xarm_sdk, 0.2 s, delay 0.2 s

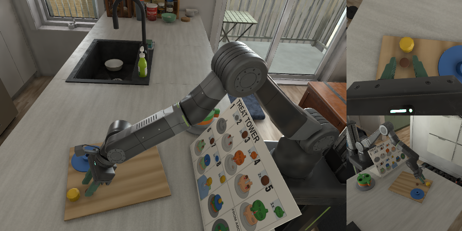R 804 147 46, 51 26 -82, 46 -89 0, 37. Base. Camera 559 536 697, -3 -76 -65, -100 0 5
arm.set_servo_cartesian([803.9, 147.0, 45.9, 179.9, -34.9, 27.3])
arm.set_gripper_position(289)
base.move(0.0, 0.0, 0.0)

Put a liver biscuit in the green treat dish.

arm.set_servo_cartesian([803.7, 147.3, 33.3, 179.9, -35.0, 27.3])
arm.set_gripper_position(251)
